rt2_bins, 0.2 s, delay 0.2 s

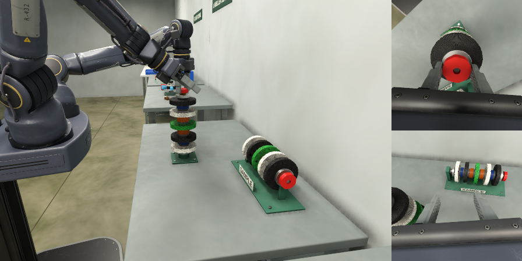R 512 -189 343, 77 2 -64, 3 -100 0, 60. L 542 7 305, 0 0 -100, 78 63 0, 49. Base. Camera 247 -937 467, 33 89 -32, 94 -35 0

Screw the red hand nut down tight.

0 128 128 128 128 128 128 116 128 128 128 128 128 128 111 128 128 128
